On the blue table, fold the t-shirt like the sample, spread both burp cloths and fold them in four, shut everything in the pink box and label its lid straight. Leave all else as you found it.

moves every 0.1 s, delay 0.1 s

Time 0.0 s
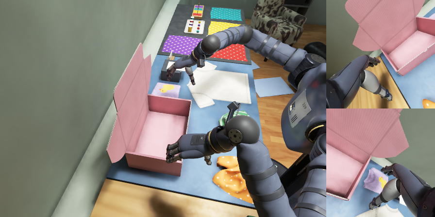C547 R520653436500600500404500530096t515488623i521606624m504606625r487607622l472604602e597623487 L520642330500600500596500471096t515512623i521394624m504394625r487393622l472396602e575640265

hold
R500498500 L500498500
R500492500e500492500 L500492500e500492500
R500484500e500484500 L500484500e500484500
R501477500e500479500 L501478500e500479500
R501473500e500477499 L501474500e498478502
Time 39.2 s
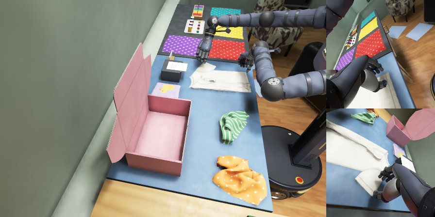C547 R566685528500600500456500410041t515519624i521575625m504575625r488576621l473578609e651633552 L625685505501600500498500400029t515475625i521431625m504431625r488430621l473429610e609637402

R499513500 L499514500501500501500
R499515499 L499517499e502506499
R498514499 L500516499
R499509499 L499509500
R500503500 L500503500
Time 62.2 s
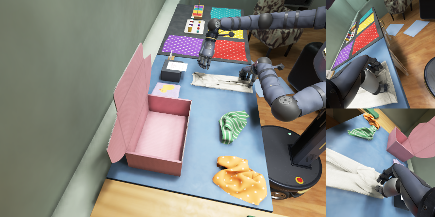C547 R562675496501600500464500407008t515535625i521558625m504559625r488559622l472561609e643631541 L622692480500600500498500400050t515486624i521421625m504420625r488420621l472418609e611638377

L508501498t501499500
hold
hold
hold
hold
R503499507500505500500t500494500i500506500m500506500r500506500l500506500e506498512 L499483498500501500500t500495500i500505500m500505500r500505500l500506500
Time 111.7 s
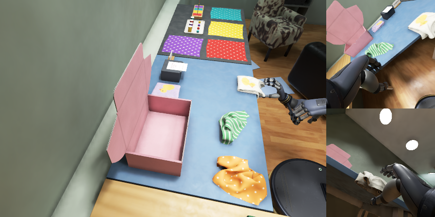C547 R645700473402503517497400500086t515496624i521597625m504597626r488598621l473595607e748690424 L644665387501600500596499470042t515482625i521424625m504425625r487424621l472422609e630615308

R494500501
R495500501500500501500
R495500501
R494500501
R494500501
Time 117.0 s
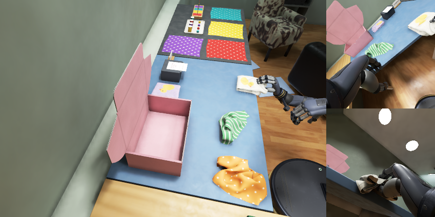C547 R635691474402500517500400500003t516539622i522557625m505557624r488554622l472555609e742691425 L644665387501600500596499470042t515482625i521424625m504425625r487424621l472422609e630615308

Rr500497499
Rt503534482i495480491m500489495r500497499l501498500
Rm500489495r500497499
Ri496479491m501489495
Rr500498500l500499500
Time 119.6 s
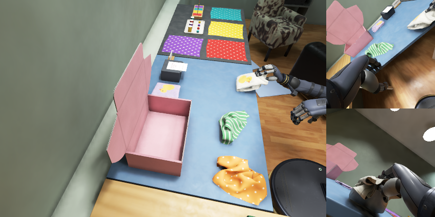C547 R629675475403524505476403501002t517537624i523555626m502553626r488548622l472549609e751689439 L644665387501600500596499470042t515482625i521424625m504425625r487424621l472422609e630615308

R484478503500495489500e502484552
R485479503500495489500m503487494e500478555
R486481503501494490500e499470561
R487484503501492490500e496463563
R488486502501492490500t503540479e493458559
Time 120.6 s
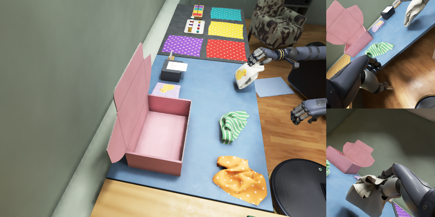C547 R615659477421559484442420486002t518537625i523554626m507553626r488548622l472549609e746653496 L644665387501600500596499470042t515482625i521424625m504425625r487424621l472422609e630615308

R492487497502493491500
R495488496502495492500
R496489497503497492500
R496490497503497493500e489466509
R496491497502497494500
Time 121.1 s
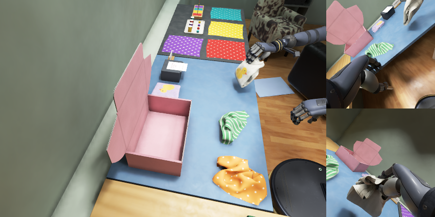C547 R612653475434572480432431477002t518537625i523555626m507553626r488547622l472549609e737627508 L644665387501600500596499470042t515482625i521424625m504425625r487424621l472422609e630615308

R497493496502497494500
R497492497502497494500
R496490494502496492500
R494487492503496490500
R493485490504495489500
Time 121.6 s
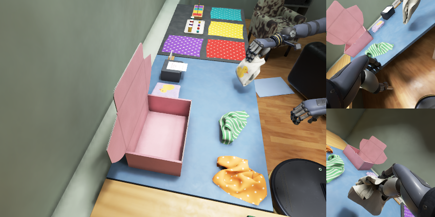C547 R610649473445581479425441470001t518537625i523555626m507553626r488547622l472549609e732617510 L645665387501600500596499470042t515482625i521424625m504425625r487424621l472422609e630615308

R494486489504495489500
R496490492503497492500
R499495497
hold
hold
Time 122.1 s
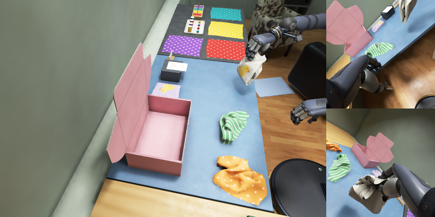C547 R609644469458588480420453463001t518537625i523555626m507553626r488547622l472549609e724616509 L644665387501600500596499470042t515482625i521424625m504425625r487424621l472422609e630615308

hold
hold
hold
hold
hold
hold
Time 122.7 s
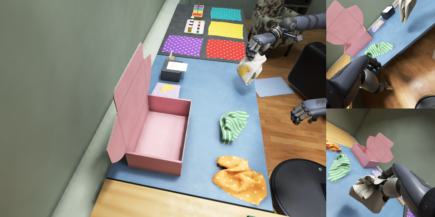C547 R609644469457588480420453463001t518537625i523555626m507553626r488547622l472549609e725616509 L644665387501600500596499470042t515482625i521424625m504425625r487424621l472422609e630615308

hold
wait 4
R496495487501502498500 L495494487500501500500t500504500i500496500m500495500r500495500l500495500
R491491475502505496500 L489488474500503500500t500513500i500487500m500487500r500487500l500487499
R489488468502507495500 L486485467500503500500t500513500i500487500m500487500r500487500l500488499
R489488468502508495500 L486486468500503500500
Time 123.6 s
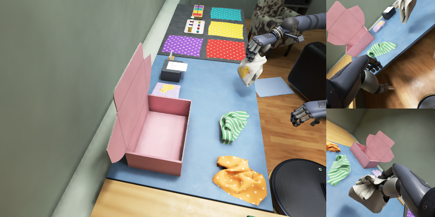C547 R607642463460590484417457466001t518537625i523554626m507553626r488547622l472549609e721615509 L641661380501600500595499468059t515490625i521416625m504416625r487415622l472413609e632613300

R490489470501508495500 L487487471500503500500e514489456
R490489472501507495500 L487487472500503500500e517489458
R489490471501507495500 L488487472500503500500
R489490469502507495500 L488488471500503500500
R489491468502507495500 L487489471500503501500
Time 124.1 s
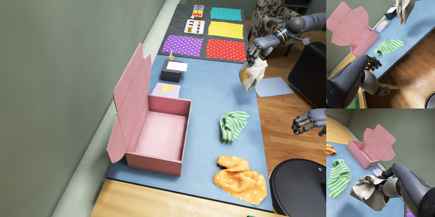C547 R601637447467594491409466477001t518537625i523554626m507553627r488547622l472549609e705614505 L634654364500600500593500463070t515496625i521411625m504411625r487410621l472409608e640608277

R489492469502507495500 L487489472500503500500
R489492470501507496500 L487489474500503500500
R489493470501507496500 L487490475500504500500
R489493469501507497500 L488491474500505500500
R488493469500507498500 L488491474500505500500
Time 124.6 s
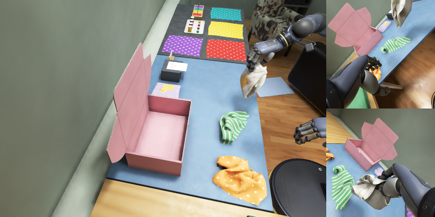C547 R595633430474597497404474489001t518537625i523554626m507553627r488547622l472549609e685612494 L627648349500600500590500456070t515496625i521411625m504411625r487410621l472409608e654607259

R488493469500507498500 L488491475500505500500
R489493469500507498500 L488491476500505500500
R489493469500507498500 L487492476500505500500
R488494469500507498500 L488492476500505500500
R488495468500507498500e478489469 L488493476500506500500
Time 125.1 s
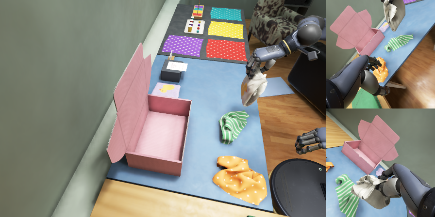C547 R589629413478598500402478502002t518537625i523554626m507553627r488547622l472549609e670609479 L621644336500600500585500448070t515496625i521411625m504411625r487410621l472409608e667607248

R488494468500506499500 L488493477500506500500
R488494469500507499500 L489493478500505500500
R488495469500507498500 L489494478500505500500
R487495468500507498500 L488494478500505500500
R488496470500506499500 L489495480500505501500
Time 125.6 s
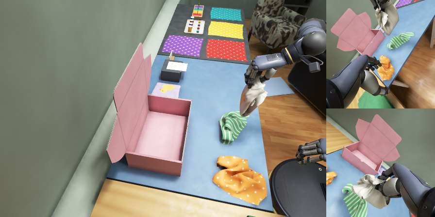C547 R582626396482598502403481514002t517537625i523554626m507553627r488548622l472549609e658604460 L614640323500600500579500439070t515496625i521411625m504411625r487410621l472409608e676607243

R493497482500504499500 L494497488
R498499494 L498499496500501500500
hold
hold
hold
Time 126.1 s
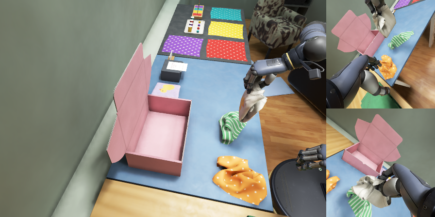C547 R580625390483598503403483519002t517537625i523554626m507553627r488548622l472549609e655602449 L612639319500600500577500436070t515496625i521411625m504411625r487410621l472409608e679607241

hold
hold
R501499500
hold
hold
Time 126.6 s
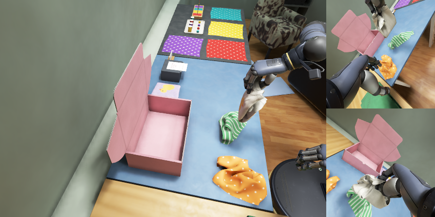C547 R580625389483598503403483519002t517537625i523554626m507553627r488548622l472549609e655602450 L612639319500600500577500436070t515496625i521411625m504411625r487410621l472409608e679607241

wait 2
R500500500 B503500500
B512500500
B525500500
B537500500
B547500501
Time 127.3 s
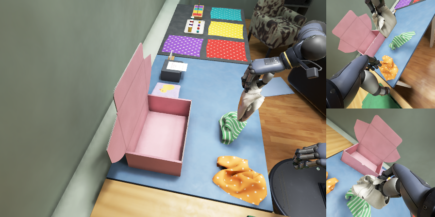C547 R576624390482598503403482519001t517537625i523554626m507553627r488548622l472549609e649602451 L608638320499600500577501436070t515496625i521411625m504411625r487410621l472409608e674607243

L497501501 B555500501
B561500500
B563500500
B562500500
B559500500
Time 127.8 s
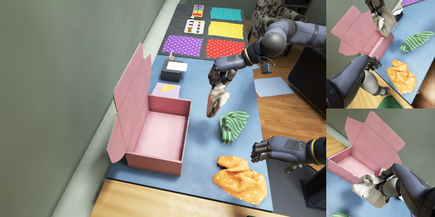C547 R545625396483598503403483519001t517537625i523554626m507553627r488548622l472549609e620602456 L577639326500600500577500436070t515496625i521411625m504411625r487410621l472409608e644607248

B553500500
B544500500
B532500500
B520500500
hold
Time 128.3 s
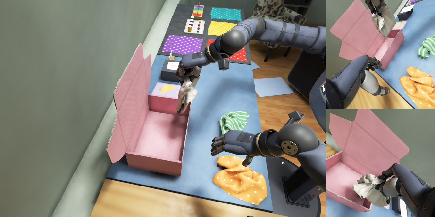C547 R518626401483599503403483519001t517537625i523554626m507553627r488548622l472549609e594602461 L551639331500600500577500436070t515496625i521411625m504411625r487410621l472409608e619607253

hold
B500500500
hold
hold
hold
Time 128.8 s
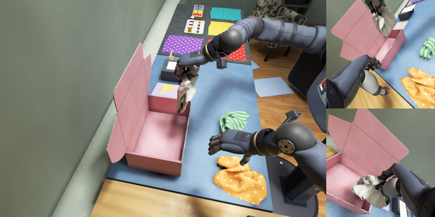C547 R518625401483598503403482519001t517537625i523554626m507553627r488548622l472549609e592602462 L550639331500600500577500436070t515496625i521411625m504411625r487410621l472409608e617607254

hold
hold
hold
hold
hold
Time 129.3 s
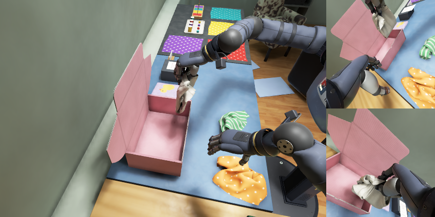C547 R517625401483598503403483519002t517537625i523554626m507553627r488548622l472549609e592602462 L550639331500600500577500436070t515496625i521411625m504411625r487410621l472409608e616607254

hold
hold
hold
hold
hold
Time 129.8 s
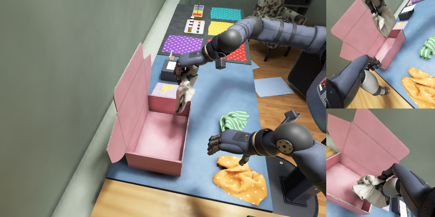C547 R517625401483598503403483519002t517537625i523554626m507553627r488548622l472549609e592602462 L550639331500600500577500436070t515496625i521411625m504411625r487410621l472409608e616607254

hold
hold
R490500500500500502500
R479502500501500503500
R476504500501500504500
R477505500501501505500
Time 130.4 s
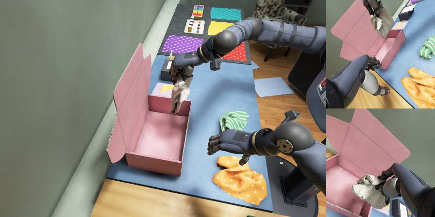C547 R511626401480598504404480519002t517537625i523554626m507553627r488548622l472549609e591602460 L550639331500600500577500436070t515496625i521411625m504411625r487410621l472409608e616607254

R479506501501501505500
R481507501501500505500
R482508502501500505500
R482509502500500505500
R484510502500500505500
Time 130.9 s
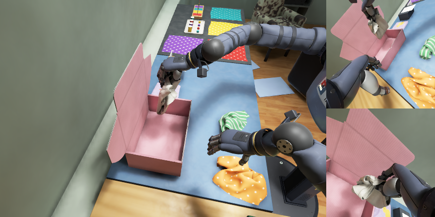C547 R500630402472596506406471519001t517537625i523554626m507553627r488548622l472549609e590605455 L549639331500600500577500436070t515496625i521411625m504411625r487410621l472409608e616607254

R485511503501500505500
R486514503501500504500
R486517503501500504500e499507495
R487519503501500505500e499509496
R489521503501501505500e501511498
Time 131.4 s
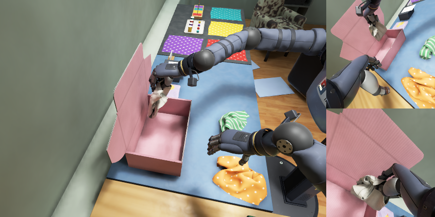C547 R491637403464593508409464518001t517537625i523555626m507553627r488548622l472549609e590609452 L549639331500600500577500436070t515496625i521411625m504411625r487410621l472409608e616607254

R492522502500500504500
R494520501500500504500
R496521501
R498521500
R499522500500500501500
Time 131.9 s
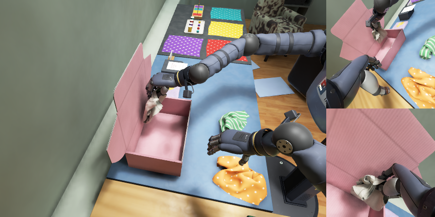C547 R487649404459591508411458518001t517537625i523555626m507554627r488548622l472549609e590616450 L549639331500600500577500436070t515496625i521411625m504411625r487410621l472409608e616607254

R499522500
R500523501
R500520501
R500513500
R500504500
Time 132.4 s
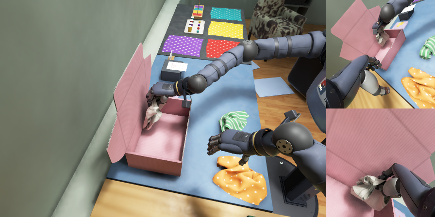C547 R487661404458591508411458518001t517537625i523555626m507554627r488548622l472549609e591622449 L549639331500600500577500436070t515496625i521411625m504411625r487410621l472409608e616607254

hold
hold
hold
hold
R500499501
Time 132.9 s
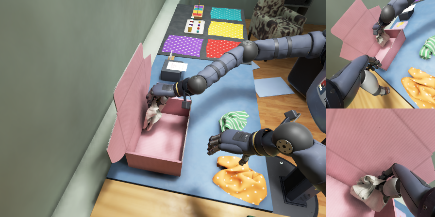C547 R487661404458590508411457518001t517537625i523555626m507554627r488548622l472549609e591623449 L549639331500600500577500436070t515496625i521411625m504411625r487410621l472409608e616607254

hold
R501499501
hold
hold
R500500500
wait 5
R500507499500500498500
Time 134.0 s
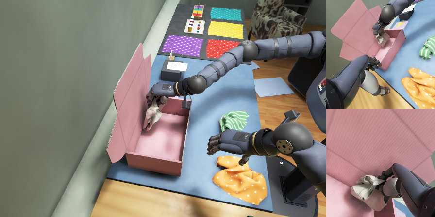C547 R487661405458590508411457518001t517537625i523555626m507554627r488548622l472549609e591623449 L549639331500600500577500436070t515496625i521411625m504411625r487410621l472409608e616607254

R499514499500500495500e500501492
R500516499499500494500e499500492
R502513499499500494500
R506513499499500494500
R510512499498500493500
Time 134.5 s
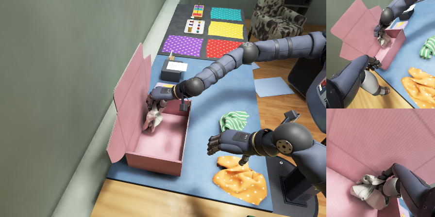C547 R487667404466594507408465519001t517537625i523555626m507554627r488548622l472549609e590624446 L549639331500600500577500436070t515496625i521411625m504411625r487410621l472409608e616607254

R512511498498500492500
R512510498499500492500
R513510497499500492500
R513509498498500492500
R513508498498500492500
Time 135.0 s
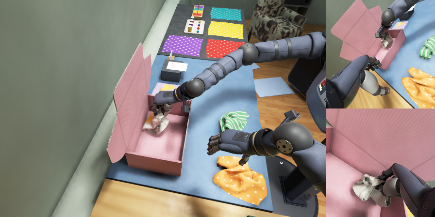C547 R494674403479598505404479519001t517537625i523554626m507553627r488548622l472549609e591625447 L549639331500600500577500436070t515496625i521411625m504411625r487410621l472409608e616607254

R513508498498500492500
R513508497499500492500
R513508497499500492500
R514508497498500492500
R513507498498500493500
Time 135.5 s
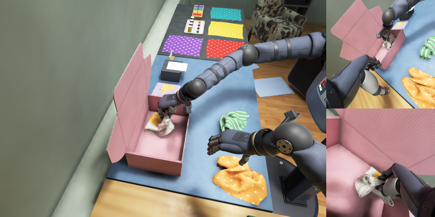C547 R502679401494600502402493520001t517537625i523554626m507553627r488548622l472549609e591627448 L549639331500600500577500436070t515496625i521411625m504411625r487410621l472409608e616607254

R508504499
R502502500500500498500
R500500500
hold
hold
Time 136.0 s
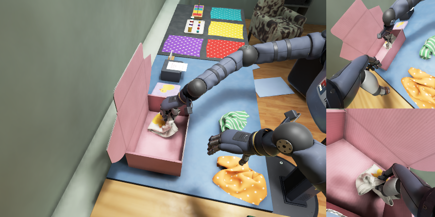C547 R505681401501600500402500520001t517537625i523554626m507553627r488548622l472549609e592628448 L549639331500600500577500436070t515496625i521411625m504411625r487410621l472409608e616607254

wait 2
R501502500500499500500
R501504501500497500500
R502505502500496500500
R502505503499496501500
R502505502499496501500
